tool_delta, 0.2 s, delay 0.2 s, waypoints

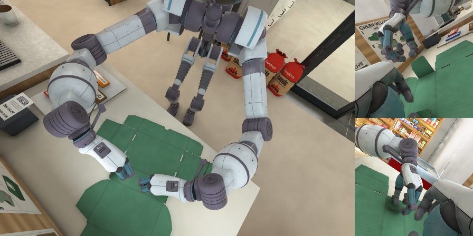R -92 646 148, 20 97 -17, 75 -26 -61, 12, tips 25 36 133, 26 81 135, 8 54 93. L 14 718 105, -38 93 2, 93 38 -4, 11, tips 24 -36 133, 26 -81 135, 9 -54 93. Base. Camera 740, 14 85 50, 99 -16 0

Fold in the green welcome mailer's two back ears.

R546469471508493535499t500501500i500499500m500500500 L500496491500500500501t500501500i499500500m500500500 B500500500
